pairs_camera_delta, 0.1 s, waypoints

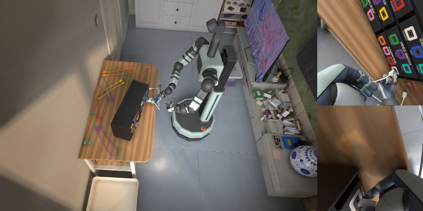R -90 -48 1963, -94 18 -28, -11 64 76, 1, tips 10 29 105, 13 48 106, 5 37 53, -8 36 47. L 74 -22 1745, -34 -68 65, 45 -72 -52, 24, tips 12 -21 104, 18 -58 106, 3 -57 105, -10 -58 102. Base. Camera 1658, 5 -55 -83

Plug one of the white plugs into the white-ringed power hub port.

R: rotation rx=-0.2 ry=+0.0 rz=+0.2 grip=-1 thumb thumb_x=+5 thumb_y=+16 thumb_z=-6 index index_x=+3 index_y=-16 index_z=-7 middle middle_x=+0 middle_y=+0 middle_z=+0 ring ring_x=+0 ring_y=+0 ring_z=+0 | L: position x=-1 y=+0 z=+0 grip=-1 thumb thumb_x=+0 thumb_y=+0 thumb_z=+0 index index_x=+0 index_y=+1 index_z=-1 middle middle_x=+0 middle_y=+0 middle_z=+0 ring ring_x=+0 ring_y=+0 ring_z=+0 | base forward=+0 left=+0 turn_left=+0.0
